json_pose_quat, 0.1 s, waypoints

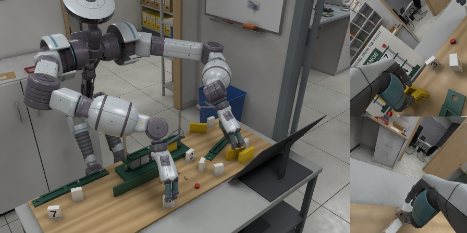R 904 -111 85, 0 0 -100, 92 -39 0, 27, tips 21 35 153, 30 82 155, 6 82 154. L 836 294 107, 6 24 -97, -98 20 -1, 26, tips 21 -35 153, 30 -82 155, 5 -81 154. Base. Camera 1683 -666 988, -69 52 -51, 60 80 0
{"right": {"position": [0.904, -0.111, 0.085], "rotation": [0.000, -0.835, -0.550, 0.000], "gripper": 0.027, "thumb": [0.021, 0.035, 0.153], "index": [0.030, 0.082, 0.155], "middle": [0.006, 0.082, 0.154]}, "left": {"position": [0.836, 0.294, 0.107], "rotation": [0.098, -0.626, 0.770, 0.075], "gripper": 0.026, "thumb": [0.021, -0.035, 0.153], "index": [0.030, -0.082, 0.155], "middle": [0.005, -0.081, 0.154]}, "base": [0.000, 0.000, 0.000]}

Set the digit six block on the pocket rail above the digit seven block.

{"right": {"position": [0.905, -0.111, 0.065], "rotation": [0.000, -0.835, -0.550, -0.001], "gripper": 0.017, "thumb": [0.021, 0.039, 0.153], "index": [0.030, 0.076, 0.154], "middle": [0.006, 0.078, 0.154]}, "left": {"position": [0.837, 0.293, 0.107], "index": [0.030, -0.081, 0.155]}}
